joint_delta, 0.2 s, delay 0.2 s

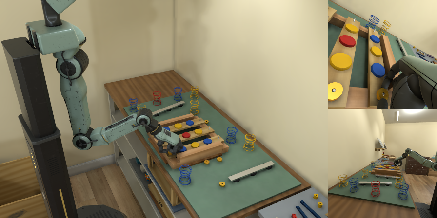R joints 39 -6 127 1 -84 -1, 425 -256 62, 0 0 -100, 79 -62 0, 12, tips 18 35 129, 25 77 131, 8 54 76, -13 52 68. Torso joints 663. Camera -312 -1288 1112, 48 71 -52, 83 -56 -1

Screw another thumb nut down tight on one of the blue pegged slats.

R499500499498500502509t503494500i498505499m500500507r500497508
